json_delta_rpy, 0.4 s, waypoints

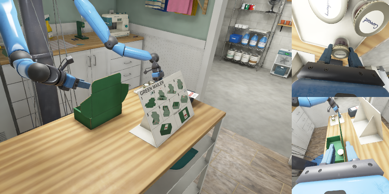R 590 -91 285, -6 87 -49, 100 6 -2, 36. L 553 570 51, 33 9 -94, -28 96 0, 49. Base. Camera 1361 -560 711, -56 67 -48, 74 67 8

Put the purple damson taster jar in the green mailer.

{"right": {"position": {"x": -0.5, "y": -0.5, "z": 0.4}}, "left": {"position": {"x": -6.5, "y": -59.5, "z": 71.8}, "rotation": {"roll": 0.1, "pitch": -0.1, "yaw": -1.9}, "grip": 0.41}, "base": {"forward": 0.2, "left": 0.1, "turn_left": 0.0}}
